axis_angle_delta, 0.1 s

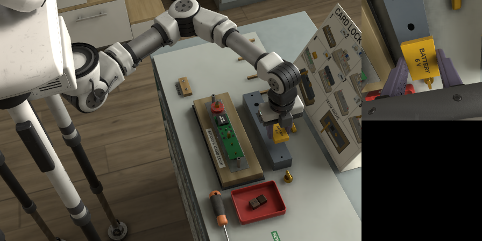R 742 -167 956, 1 1 -100, 100 -1 1, 41. Base. Camera 374 -912 2013, 8 64 -77, 97 -24 -10

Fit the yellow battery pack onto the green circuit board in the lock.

position: -5.7 0.0 0.0; rotation: 0.11 0.99 0.09 0.5; gripper: 3.2
base: 0.0 0.0 0.0
